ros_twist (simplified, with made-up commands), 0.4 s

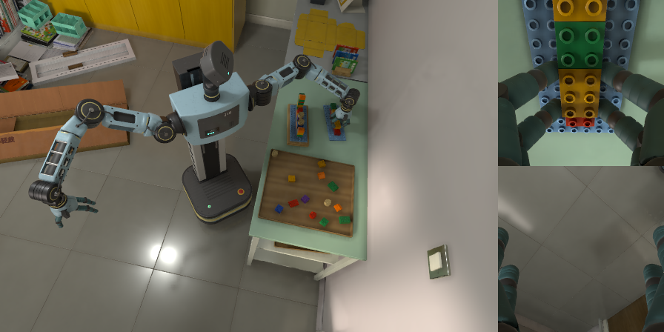R 215 -671 228, 0 0 -100, 0 100 0, 112, tips 19 -66 131, 19 66 131, -19 66 131, -19 -66 131. L 228 679 42, 0 -1 -100, 46 89 -1, 26, tips 18 20 130, 19 -22 130, -19 -22 130, -19 20 130. Base. Camera 844 -306 1358, -40 27 -88, 47 88 5

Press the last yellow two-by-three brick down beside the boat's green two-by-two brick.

right_twist: {linear: {x: 0.001, y: 0.001, z: 0.000}, angular: {x: 0.00, y: 0.00, z: 0.00}}
right_gripper: {position: 0.112}
right_thumb: {thumb_x: 0.000, thumb_y: 0.000, thumb_z: 0.000}
right_index: {index_x: 0.000, index_y: 0.000, index_z: 0.000}
right_middle: {middle_x: 0.000, middle_y: 0.000, middle_z: 0.000}
right_ring: {ring_x: 0.000, ring_y: 0.000, ring_z: 0.000}
left_twist: {linear: {x: -0.001, y: 0.000, z: 0.022}, angular: {x: 0.00, y: 0.00, z: 0.00}}
left_gripper: {position: 0.040}
left_thumb: {thumb_x: 0.000, thumb_y: 0.041, thumb_z: 0.006}
left_index: {index_x: 0.000, index_y: -0.049, index_z: 0.008}
left_middle: {middle_x: 0.000, middle_y: -0.049, middle_z: 0.009}
left_ring: {ring_x: 0.000, ring_y: 0.051, ring_z: 0.008}
cmd_vel: {linear: {x: 0.000, y: 0.000}, angular: {z: 0.000}}
